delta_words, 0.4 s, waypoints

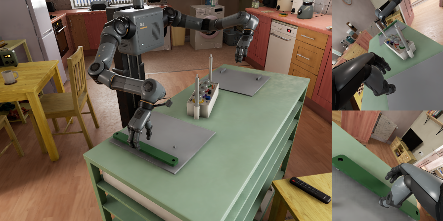R -128 591 794, 0 100 0, -61 0 -79, 56, tips 17 11 123, 27 83 125, 6 83 125, -13 40 66. L 418 462 1402, 0 100 0, 49 0 87, 43, tips 16 -17 124, 26 -76 125, 6 -76 124, -13 -40 66. Base. Camera 1512, -3 49 87, 100 5 0

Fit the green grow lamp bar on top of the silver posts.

R down 20 near 1 close 11t500504500i500497500m500497500r500500501 L right 0 tipaway 0 open 1t500500500i500500500r500500499 B500500500
